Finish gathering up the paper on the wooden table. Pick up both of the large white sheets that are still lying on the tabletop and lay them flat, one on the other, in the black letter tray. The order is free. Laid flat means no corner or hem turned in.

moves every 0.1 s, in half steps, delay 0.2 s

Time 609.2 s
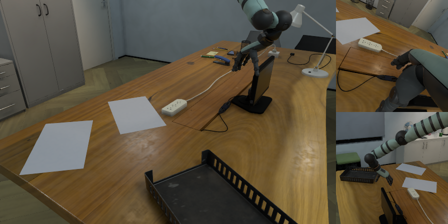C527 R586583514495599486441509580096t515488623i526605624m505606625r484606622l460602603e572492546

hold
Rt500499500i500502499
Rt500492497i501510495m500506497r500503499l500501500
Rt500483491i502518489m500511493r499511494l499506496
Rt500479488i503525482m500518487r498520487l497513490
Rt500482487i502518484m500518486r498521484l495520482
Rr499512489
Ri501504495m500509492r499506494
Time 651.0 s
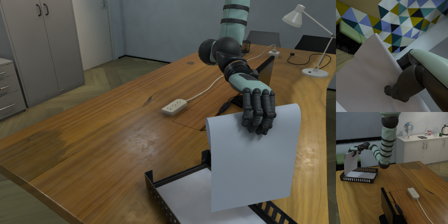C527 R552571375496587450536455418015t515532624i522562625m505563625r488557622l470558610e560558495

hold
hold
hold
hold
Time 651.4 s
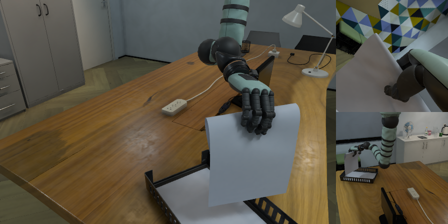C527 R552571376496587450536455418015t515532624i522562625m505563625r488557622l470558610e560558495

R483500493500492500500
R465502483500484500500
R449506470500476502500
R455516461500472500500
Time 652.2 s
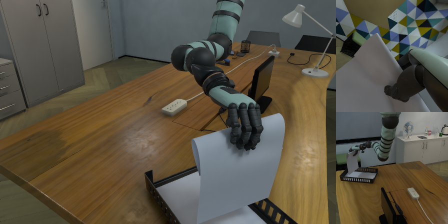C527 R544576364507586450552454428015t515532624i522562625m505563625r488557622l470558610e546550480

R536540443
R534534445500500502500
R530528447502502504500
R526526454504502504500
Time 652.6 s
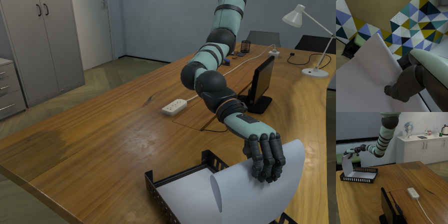C527 R552585351510586449554453431015t515532624i522562625m505563625r488557622l470558610e546543468

R513532481506502506500
R497534508511504509500
R486534529515504513500
R484526531517504515500
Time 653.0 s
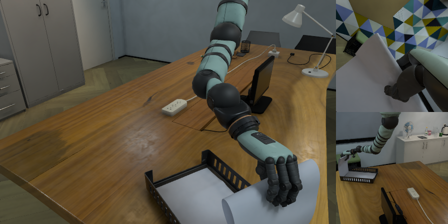C527 R555592344506588453555458428015t515532624i522562625m505563625r488557622l470558610e548537459

R479522534521504516500
R481522536526504518500
R482524531526504520500
R484530529526504520500
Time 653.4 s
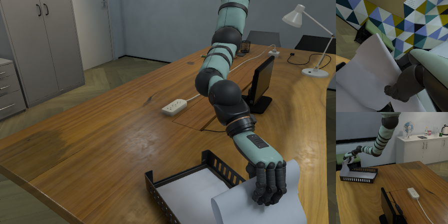C527 R551598352494594467557476421015t515532624i522562625m505563625r488557622l470558610e550541464

R486534527528506520500
R486536525528506520500
R488536521528504518500
R488538521528504518500
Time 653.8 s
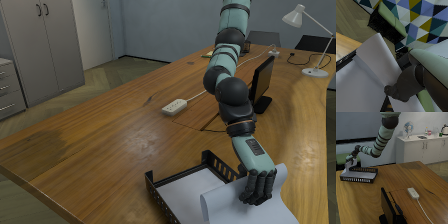C527 R547605359479597487555501417015t515532624i522562625m505563625r488557622l470558610e553542464

R489536519528504518500
R493534519523504516500
R493524511517504513500
R497518510513502509500
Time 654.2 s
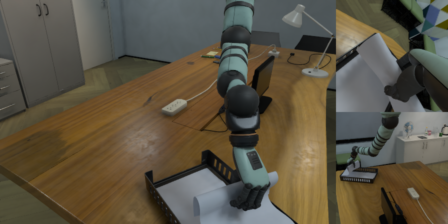C527 R544614364467594508551525418015t515532624i522562625m505563625r488557622l470558610e556540460

R498508504506500506500
hold
hold
hold
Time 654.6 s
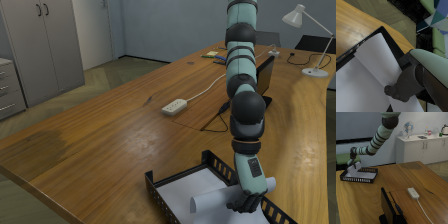C527 R543617366462591516549534420015t515532624i522562625m505563625r488557622l470558610e559537456

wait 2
R498500502t500498500i500502500m500502500r500502501l500502500
R496498504t500487502i501513502m500513502r499515502l497514502
R496498504t500473501i502526501m500523501r498528501l495524501
R496498504t500471500i502526500m500525500r497530499l494529498
R496498504i502519499m500518499r498519499l496520496
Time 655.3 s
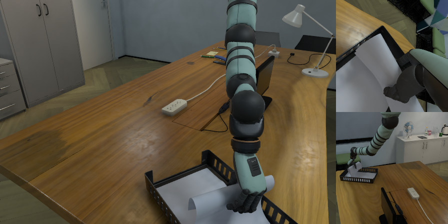C527 R543616367462591516549534420030t515525625i522570627m505571627r488566623l468567611e559538457

R496498506i501509499m500510499r499512499l498511497
R498496504
R498498506r500503499
R496498504
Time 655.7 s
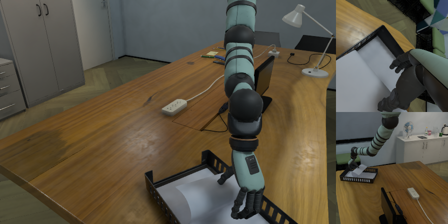C527 R542616368462591516549534420078t515500625i525593626m505593626r485593622l463591608e559539458

R496498506
R496498504
R496496506
R493486509494502494500
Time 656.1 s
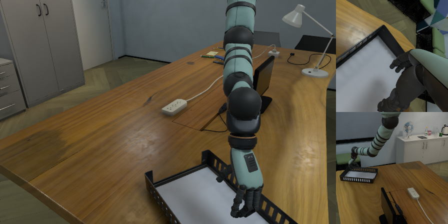C527 R541615369462591516549534420079t515499625i525594626m505594626r485594622l462593608e559540460

R489476513485502491500
R482466522479502488500
R480456524475502484500
R476452528470502482500
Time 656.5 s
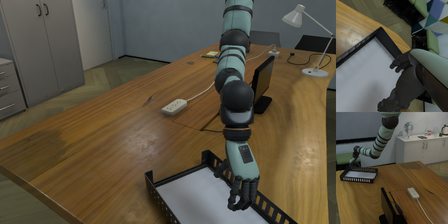C527 R540611371466594509549526417079t515499625i525594626m505594626r485594622l462593608e557544465

R478450528470502480500
R480454528472502480500
R482460522475502484500
R487470519481502487500
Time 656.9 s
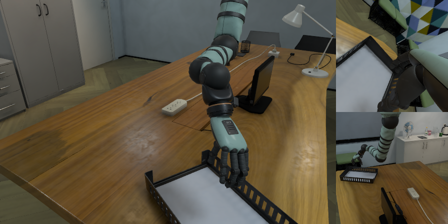C527 R535601377478597488550500413079t515499625i525594626m505594626r485594622l462593608e552550478

R491478513487502491500
R494488504494500494500
hold
hold
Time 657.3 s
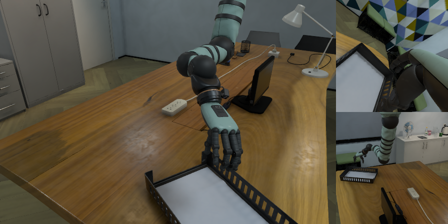C527 R533594380486596475548485413079t515499625i525594626m505594626r485594622l462593608e550553485

hold
hold
hold
hold
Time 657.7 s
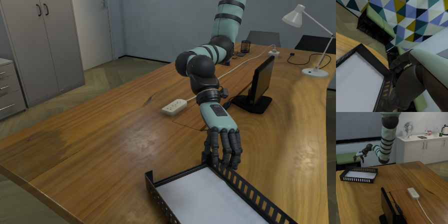C527 R533594380486596475548484414079t515499625i525594626m505594626r485594622l462593608e550553485

hold
hold
hold
hold
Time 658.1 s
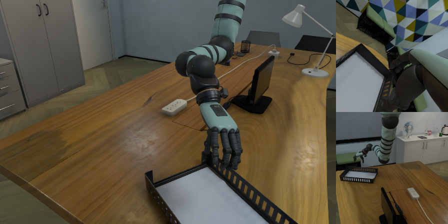C527 R533594380486596475548484414079t515499625i525594626m505594626r485594622l462593608e550553485

done
